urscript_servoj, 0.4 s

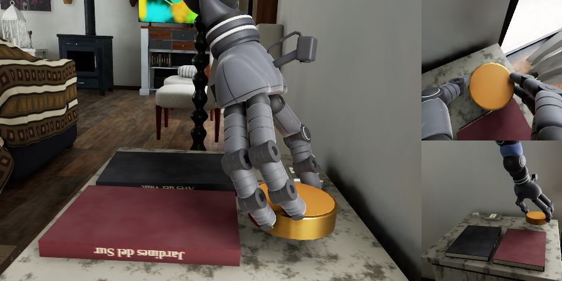R joints -4 120 -37 112 -48 -15 -87, 448 -911 74, 8 -49 -87, -97 -25 6, 87, tips 0 -57 177, 15 46 178, -15 58 178. Torso joints 443. Camera 99 -1130 238, 67 69 -26, 72 -69 4
servoj([-0.0632, 2.0994, -0.6438, 1.9484, -0.8291, -0.2621, -1.5108])
rq_move(110)
set_thumb([0.000, -0.057, 0.177])
set_index([0.015, 0.046, 0.178])
set_middle([-0.015, 0.058, 0.178])
set_torso([0.443])

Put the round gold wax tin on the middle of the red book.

servoj([0.0038, 2.1879, -0.6971, 2.1558, -0.8485, -0.3097, -1.3838])
rq_move(134)
set_thumb([0.000, -0.042, 0.176])
set_index([0.015, 0.041, 0.177])
set_middle([-0.015, 0.039, 0.177])
set_torso([0.445])
